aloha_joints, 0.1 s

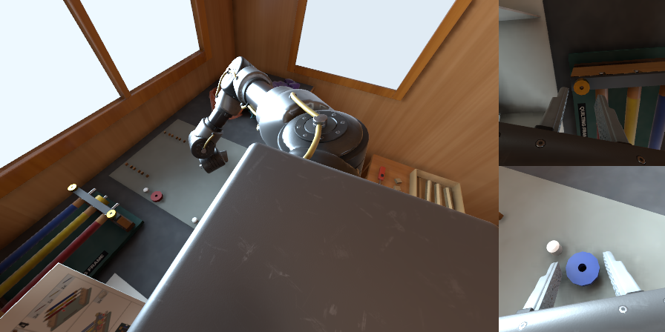R joints 75 49 -126 100 -59 -61 21, 476 -517 24, 42 -57 -71, -80 -60 0, 58. L joints 101 20 -126 80 -61 16 -140, 601 236 171, 0 0 -100, 94 -34 0, 37. Torso joints 867. Base. Head -64 53. Camera 83 -67 705, 26 -55 -80, -90 -44 0
[1.771, 0.357, -2.196, 1.396, -1.058, 0.278, -2.441, 0.34, 1.300, 0.851, -2.203, 1.737, -1.031, -1.064, 0.363, 0.52, 0.867, 0.000, 0.000, 0.000, -1.120, 0.919]

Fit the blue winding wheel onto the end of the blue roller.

[1.771, 0.357, -2.196, 1.396, -1.058, 0.278, -2.441, 0.34, 1.301, 0.851, -2.205, 1.736, -1.027, -1.063, 0.360, 0.16, 0.867, 0.000, 0.000, 0.000, -1.120, 0.919]
